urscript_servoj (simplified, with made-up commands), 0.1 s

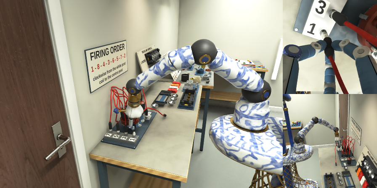R joints -38 51 -32 83 15 48 99, 608 107 99, 12 -22 -97, -5 -98 21, 10, tips 0 -15 146, 11 5 147, -11 6 147. Torso joints 579. Base. Camera 271 894 623, 32 -87 -37, -94 -34 -3
servoj([-0.6574, 0.8959, -0.5646, 1.4523, 0.2538, 0.8360, 1.7330])
rq_move(237)
set_thumb([0.000, -0.015, 0.146])
set_index([0.011, 0.005, 0.147])
set_middle([-0.011, 0.006, 0.147])
set_torso([0.579])
set_base([0.000, 0.000, 0.0000])

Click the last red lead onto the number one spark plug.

servoj([-0.6041, 0.8821, -0.5152, 1.4789, 0.3001, 0.7880, 1.6808])
rq_move(228)
set_thumb([0.000, 0.007, 0.134])
set_index([-0.015, -0.012, 0.126])
set_middle([0.014, -0.014, 0.126])
set_base([0.000, 0.000, -0.0003])
